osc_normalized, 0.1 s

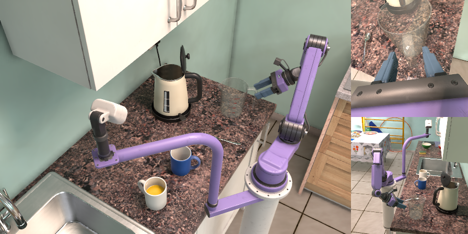R 390 -162 1034, 34 74 -58, 91 -42 0, 52. Camera -636 565 2039, 68 -23 -69, -33 -94 -1

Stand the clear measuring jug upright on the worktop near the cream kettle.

[-0.028, -0.057, 0.076, 0.000, 0.000, 0.000, -0.11]
